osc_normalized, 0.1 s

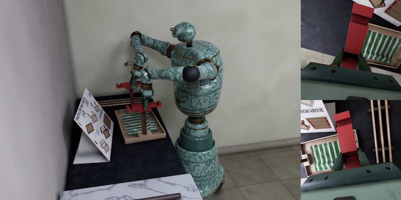R 431 -192 234, 39 -5 -92, -13 -99 0, 39. L 477 190 235, 13 0 -99, -13 -99 -1, 39. Base. Camera 1024 1697 1002, -33 -85 -41, -93 38 -3

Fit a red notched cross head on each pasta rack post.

[-0.007, -0.025, -0.024, 0.000, 0.000, 0.000, 1.00, -0.003, -0.038, -0.021, 0.000, 0.000, 0.000, 0.47, 0.000, 0.000, 0.000]
